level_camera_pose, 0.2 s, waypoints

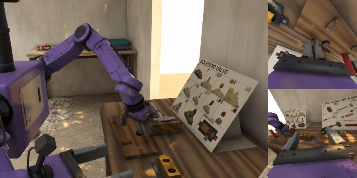R -42 299 417, 84 7 53, 53 2 -85, 94. L 45 444 822, 29 92 27, -67 0 74, 13. Base. Camera 1329, 0 32 95, 100 0 0
R490575354584507553553502415094 L511611455529592527433500574013 B500500500

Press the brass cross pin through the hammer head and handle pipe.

R489575354 L511599456529592527433500574000
